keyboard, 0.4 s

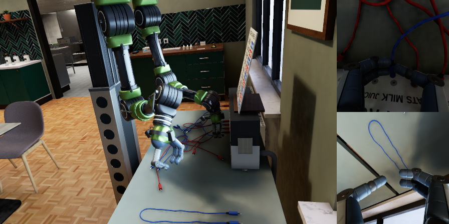R -44 468 701, 13 99 -9, 64 -2 77, 24, tips 0 -21 129, 12 20 130, -12 20 131. L 204 641 1197, 8 99 -13, 33 10 94, 4, tips 0 10 126, 12 -11 129, -12 -11 130. Base. Camera 679, -4 36 93, 99 11 0

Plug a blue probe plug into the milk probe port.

L> d2 f1 x4
